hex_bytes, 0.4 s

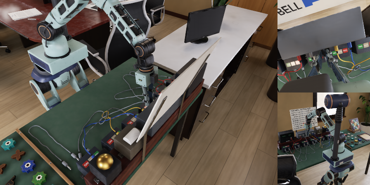R 75 683 691, 13 99 -10, -62 0 -78, 15. Base. Camera 833, 2 67 74, 100 -3 0

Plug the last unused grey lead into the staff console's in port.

7FA80A7ED800808800CCE800800800
